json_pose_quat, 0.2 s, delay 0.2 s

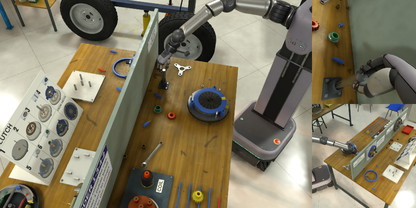R 606 -476 124, 2 0 -100, 98 -22 2, 12, tips 13 25 104, 19 52 106, 4 48 105, -8 36 47. Base. Camera 1463 282 1244, -46 -43 -78, -69 73 0
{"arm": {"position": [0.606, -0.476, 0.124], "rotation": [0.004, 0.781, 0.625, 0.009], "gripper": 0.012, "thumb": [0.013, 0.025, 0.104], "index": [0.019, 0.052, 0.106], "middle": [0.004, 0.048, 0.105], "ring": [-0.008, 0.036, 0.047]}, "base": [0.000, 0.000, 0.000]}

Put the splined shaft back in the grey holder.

{"arm": {"position": [0.607, -0.476, 0.115], "gripper": 0.000, "thumb": [0.013, 0.042, 0.099], "index": [0.017, 0.037, 0.101], "middle": [0.005, 0.043, 0.102]}}
